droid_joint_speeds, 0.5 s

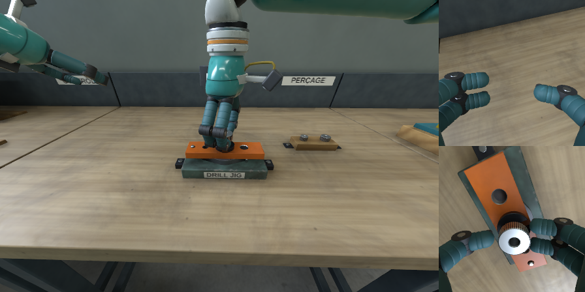R joints 81 29 -63 88 -103 96 94, 456 -12 917, 0 0 -100, -93 37 0, 36, tips 0 -27 129, 12 26 130, -12 25 130. L joints 47 81 -41 120 -134 46 -47, 551 284 1016, 79 -21 -58, -32 -94 -9, 45, tips 0 32 129, 12 -31 130, -12 -30 130. Torso joints 486. Base. Head 0 32. Camera 198 0 1064, 85 0 -53, 0 -100 0

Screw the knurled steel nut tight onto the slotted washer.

[0.10, 0.04, -0.14, 0.00, 0.11, -0.11, -2.19, 0.72, 0.000, 0.000, 0.000, 0.000, 0.000, 0.000, 0.000, 0.000, 0.000, 0.00, 0.00, 0.00, 0.00, 0.00, 0.00, 0.00, 0.64, 0.000, 0.000, 0.000, 0.000, 0.000, 0.000, 0.000, 0.000, 0.000, 0.000, 0.000, 0.000, 0.000, 0.00, 0.00]
